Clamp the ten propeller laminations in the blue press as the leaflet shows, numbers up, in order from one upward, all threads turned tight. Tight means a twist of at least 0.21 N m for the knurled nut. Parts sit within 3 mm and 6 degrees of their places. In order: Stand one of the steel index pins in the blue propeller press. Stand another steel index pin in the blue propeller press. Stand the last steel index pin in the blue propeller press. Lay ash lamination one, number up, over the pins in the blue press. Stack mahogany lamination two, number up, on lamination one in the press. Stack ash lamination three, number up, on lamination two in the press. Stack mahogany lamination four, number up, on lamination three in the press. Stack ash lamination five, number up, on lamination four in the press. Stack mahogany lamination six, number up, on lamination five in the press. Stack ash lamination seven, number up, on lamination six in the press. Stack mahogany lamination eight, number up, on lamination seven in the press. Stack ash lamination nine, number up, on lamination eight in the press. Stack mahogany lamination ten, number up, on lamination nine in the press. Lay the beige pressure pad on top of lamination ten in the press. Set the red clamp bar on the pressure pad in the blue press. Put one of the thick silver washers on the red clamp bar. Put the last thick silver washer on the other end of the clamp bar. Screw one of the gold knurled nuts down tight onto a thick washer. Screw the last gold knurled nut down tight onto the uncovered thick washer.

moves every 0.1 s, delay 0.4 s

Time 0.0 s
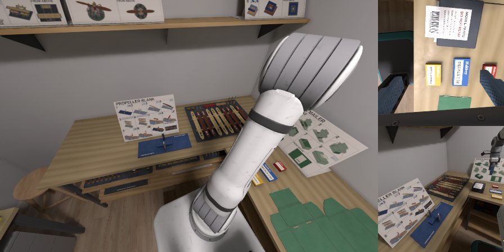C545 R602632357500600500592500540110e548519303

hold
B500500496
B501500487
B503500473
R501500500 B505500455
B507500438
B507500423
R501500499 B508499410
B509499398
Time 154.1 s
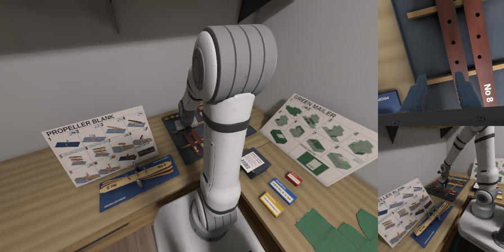C545 R503643378493598516593500537040e520518308

hold
hold
hold
R500505500
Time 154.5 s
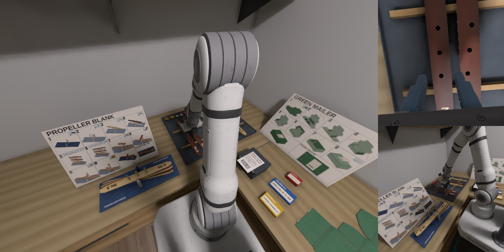C545 R507651381492599515590500544040e520520314

R500509500
R500514500
R500514500
R500513500
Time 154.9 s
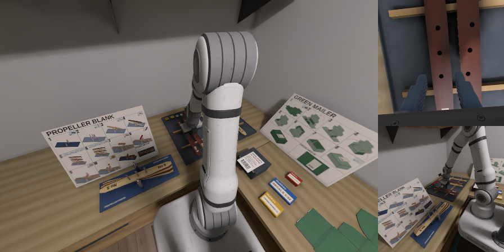C545 R506652381492598515590500544040e519520315

R500510500
R500507500
R500504500
hold
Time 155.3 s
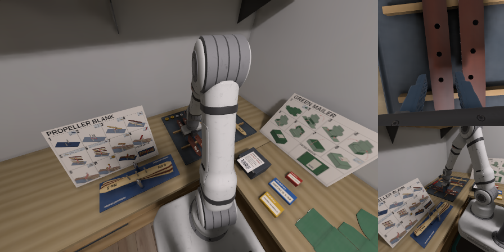C545 R506657381492599515590500544040e519522319

hold
R500500500500499500460
hold
hold
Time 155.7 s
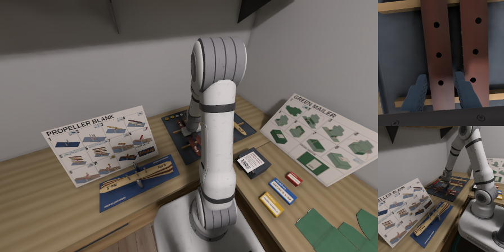C545 R506659381492599515590500544040e518523321

R500499500
hold
hold
hold
hold
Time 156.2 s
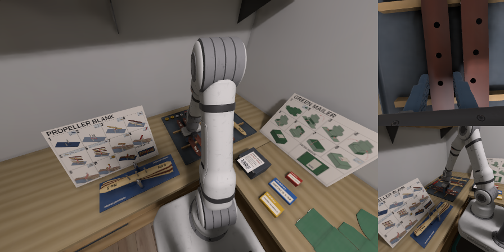C545 R506659381492599515589500545033e518523321

R500491500
R499481499500501500500
R492470492500505500500
R483467484500511500500
R471471473500518499500
R462479464500524500500
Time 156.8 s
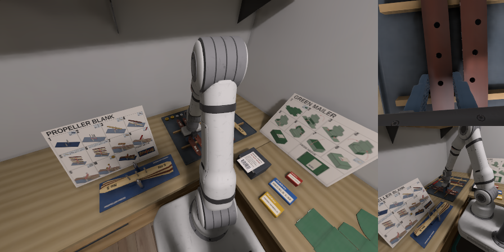C545 R506654381492599515590500544033e519522318

R456485460500527500500
R455486459500528500500
R455485459500528500500
R456485458500528501500
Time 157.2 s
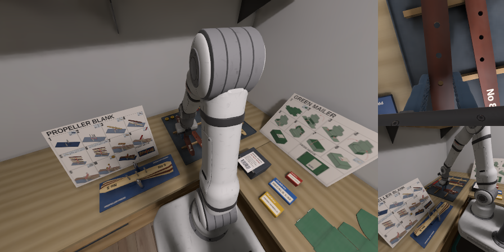C545 R496644371496598517597499523033e517517303

R456486458500528501500
R455487458500528501500
R455489458499528500500
R455490458499528501500
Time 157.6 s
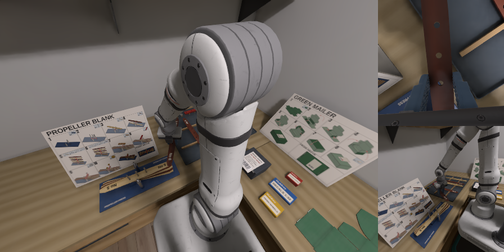C545 R476637353504598518598500480033e516515292

R455491458499528501500
R455491458500528500500
R455492458500528500500
R456494459499527500500
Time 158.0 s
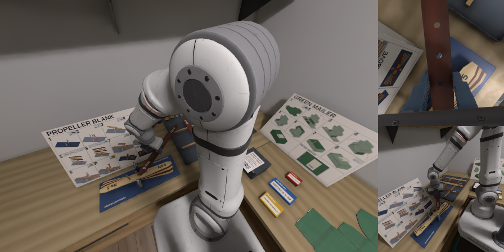C545 R460633339510598516586500449033e512515288

R463502466499522501500
R472511474499517500500
R483519484499511500500
R492521493
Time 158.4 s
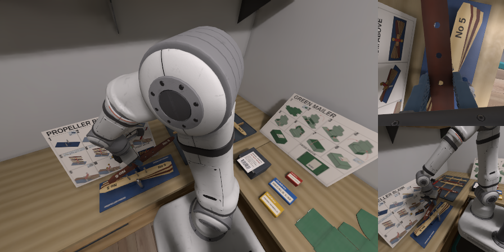C545 R443630322515598512561501421033e503516288

R498515498
hold
hold
hold
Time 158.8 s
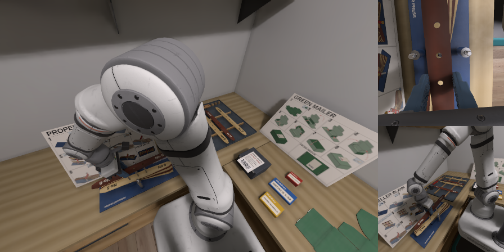C545 R435636315517598509547500412033e494519289

hold
R500502501500500501500
R500504501
R501506500499500501500
R500506500
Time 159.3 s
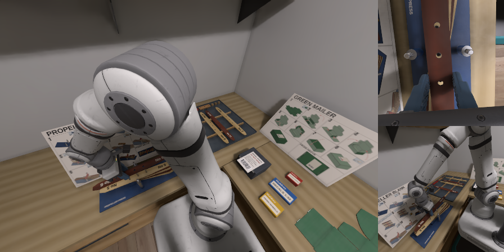C545 R434637315516598509547500412033e493519289

R500506500500500501500
R500506500
R501506499
R500506500
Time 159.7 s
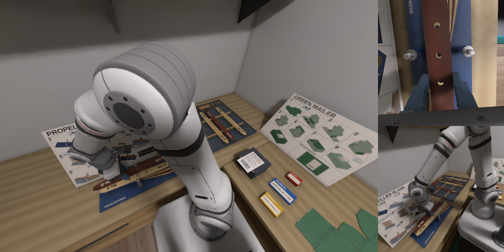C545 R434639315515599508547500412033e492520289

R500506500
R500506500
R500506500
R500506500
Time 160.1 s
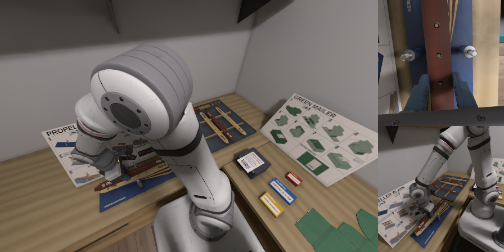C545 R435641315515599508547500412033e491520290

R500506500
R500506500
R500506500
R500506500
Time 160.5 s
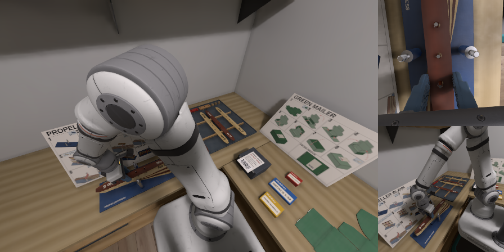C545 R435644315515599508547500412033e489521290

R500506500
R500506500
R500506500
R500505500
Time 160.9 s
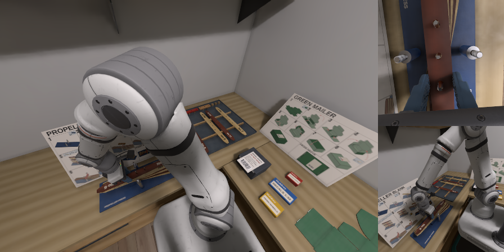C545 R434646315515599508547500412033e487522291

R500505500
R500506500
R500506500
R500506500
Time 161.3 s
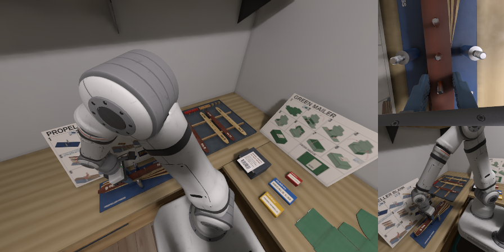C545 R434649315515599508547500412033e486522291

hold
R500500500
hold
hold
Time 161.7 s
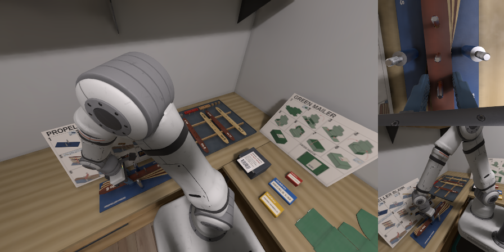C545 R434651315515599508547500412033e484523292

hold
hold
hold
R500499500
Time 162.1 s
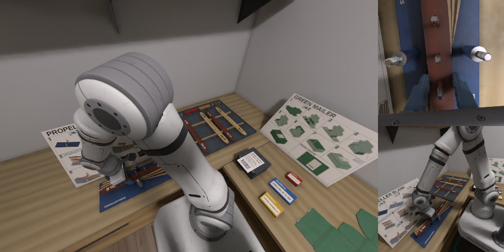C545 R434651315514599508547501412033e484523292

R500499500500500500510
R500499500500500500507
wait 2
R500498500
R500491500
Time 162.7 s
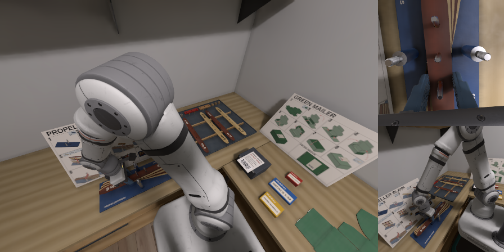C545 R434651315514599508547501412036e484523292

R500481500
R501469500
R504462502500499500500
R514465511500496499500
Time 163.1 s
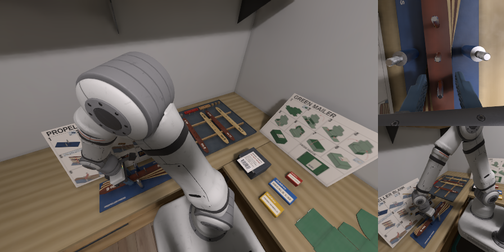C545 R434650315515599508547500412040e485523291

R526474521500492499500
R540486532500488499500
R550494538500486499500
R554500541501484499500
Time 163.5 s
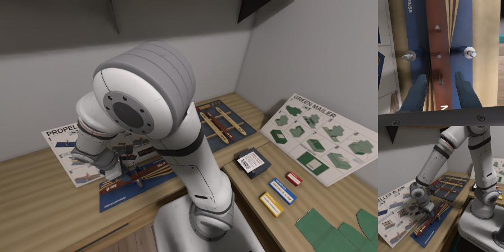C545 R436636317514599509549501413040e495519289

R554503542501484499500
R555505542501484499500
R555505542501484499500
R555504542501483499500
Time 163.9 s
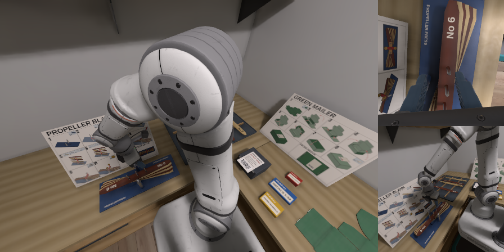C545 R455633331513598511564500423040e509515288

R555503541501483499500
R556502541501483499500
R556503541502484499500
R556503541502484499500
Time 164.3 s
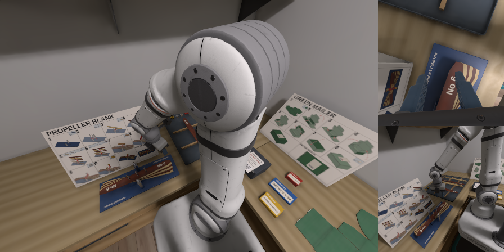C545 R476635347511598515580500440040e517514288

R556503540501483499500
R557503540501483499500
R557504540501483500500
R557505539502483500500
